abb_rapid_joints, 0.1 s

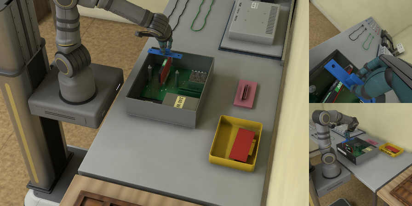R joints 22 -5 35 121 46 61 -96, 351 186 153, 0 1 -100, 6 100 1, 10, tips 13 28 104, 18 49 106, 3 50 105. Torso joints 442. Base. Camera 747 -1154 1201, -23 69 -69, 95 30 -1
MoveAbsJ [21.9,-5.4,34.9,120.8,46.2,60.7,-96.0], vmax, fine, tool0;
g_MoveTo 9.6;
Set_thumb [12.7,27.7,104.4];
Set_index [18.0,49.2,105.5];
Set_middle [3.1,50.5,105.0];
Set_torso [442.5];
Set_base [0.0,0.0,0.0];

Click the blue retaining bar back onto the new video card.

MoveAbsJ [23.5,-2.8,32.0,120.9,44.1,63.6,-102.6], vmax, fine, tool0;
g_MoveTo 0.0;
Set_thumb [13.8,38.8,100.9];
Set_index [17.3,40.6,102.6];
Set_middle [3.3,47.3,103.8];
Set_base [0.1,-0.2,0.0];
